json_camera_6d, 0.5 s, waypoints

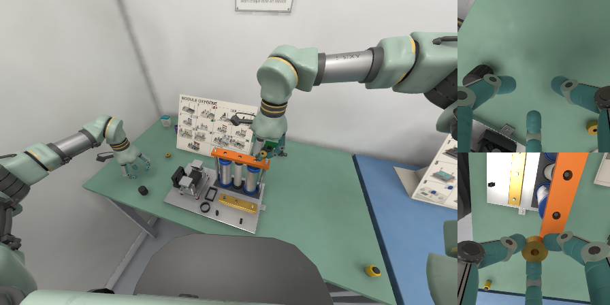R 106 4 478, 0 70 71, 62 -56 55, 21, tips 0 -18 145, 16 10 146, -16 9 146. L -407 81 688, 0 70 71, -78 -44 44, 44, tips 0 30 147, 26 -15 146, -26 -15 147. Base. Camera 1491, 0 -70 -72
{"right": {"position": [0.106, 0.004, 0.478], "rotation": [-0.782, -0.443, 0.438, 0.623, -0.561, 0.546], "gripper": 0.021, "thumb": [0.000, -0.018, 0.145], "index": [0.016, 0.010, 0.146], "middle": [-0.016, 0.009, 0.146]}, "left": {"position": [-0.407, 0.081, 0.688], "rotation": [-0.620, 0.562, -0.548, -0.785, -0.440, 0.436], "gripper": 0.044, "thumb": [0.000, 0.030, 0.147], "index": [0.026, -0.015, 0.146], "middle": [-0.026, -0.015, 0.147]}, "base": [0.000, 0.000, 0.000]}

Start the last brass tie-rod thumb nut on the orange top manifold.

{"right": {"position": [0.110, 0.005, 0.476], "rotation": [-0.782, -0.443, 0.438, 0.623, -0.561, 0.545], "gripper": 0.007, "thumb": [0.000, -0.006, 0.140], "index": [-0.002, 0.000, 0.135], "middle": [0.001, 0.002, 0.137]}, "left": {"position": [-0.404, 0.080, 0.686], "rotation": [-0.620, 0.562, -0.548, -0.785, -0.440, 0.436], "gripper": 0.044, "thumb": [0.000, 0.030, 0.146], "index": [0.025, -0.015, 0.146], "middle": [-0.025, -0.015, 0.146]}, "base": [0.013, 0.023, -0.065]}
